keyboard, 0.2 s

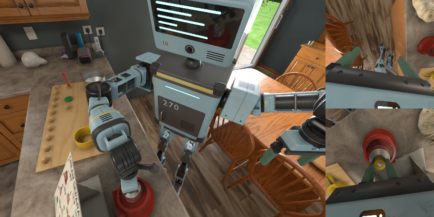R -81 600 212, 0 100 -1, 26 -1 -97, 30. L 391 409 223, 0 100 0, -100 0 -1, 110. Base. Camera 797, 4 69 72, 100 -6 0

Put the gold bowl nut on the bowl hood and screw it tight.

R> e16 x7
